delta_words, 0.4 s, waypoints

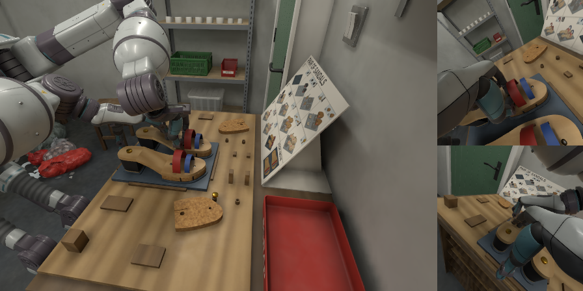R -246 401 577, 17 97 19, 96 -21 19, 119, tips 21 -14 152, 30 137 151, 6 138 152. L -120 409 583, 8 100 5, -13 6 -99, 1, tips 24 -42 134, 27 -71 137, 9 -55 79. Base. Camera 463, 0 59 81, 100 0 0

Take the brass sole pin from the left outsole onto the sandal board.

R left 2 down 16 tipnear 1 tipleft 4 close 4t501500500i499484505m499483504 L right 1 up 8 close 1t504472482i506527480m500499500 B500500500
